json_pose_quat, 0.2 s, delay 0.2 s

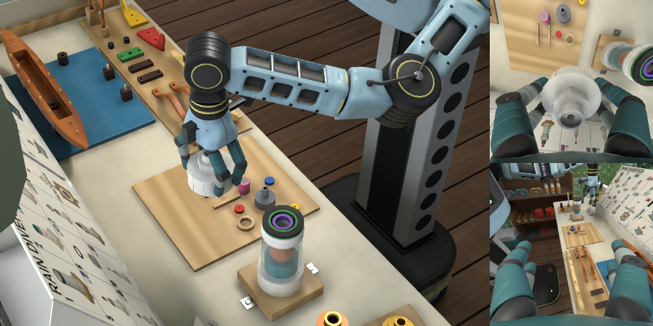R 335 -316 333, 20 89 -41, 97 -23 -2, 112, tips 19 -66 131, 19 66 131, -19 66 131, -19 -66 131. L 585 194 211, 1 0 -100, -14 99 0, 63, tips 19 39 131, 19 -40 131, -19 -40 131, -19 39 131. Base. Camera 1014 951 1080, -39 -60 -70, -84 55 0
{"right": {"position": [0.335, -0.316, 0.333], "rotation": [0.346, -0.661, -0.516, -0.421], "gripper": 0.112, "thumb": [0.019, -0.066, 0.131], "index": [0.019, 0.066, 0.131], "middle": [-0.019, 0.066, 0.131], "ring": [-0.019, -0.066, 0.131]}, "left": {"position": [0.585, 0.194, 0.211], "rotation": [0.005, -0.068, 0.998, -0.002], "gripper": 0.063, "thumb": [0.019, 0.039, 0.131], "index": [0.019, -0.040, 0.131], "middle": [-0.019, -0.040, 0.131], "ring": [-0.019, 0.039, 0.131]}, "base": [0.000, 0.000, 0.000]}

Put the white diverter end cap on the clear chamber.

{"right": {"rotation": [0.345, -0.662, -0.516, -0.421]}, "left": {"position": [0.569, 0.311, 0.224], "rotation": [0.000, -0.303, 0.953, -0.001], "gripper": 0.048, "thumb": [0.019, 0.023, 0.129], "index": [0.019, -0.012, 0.126], "middle": [-0.019, -0.014, 0.127], "ring": [-0.019, 0.014, 0.127]}}
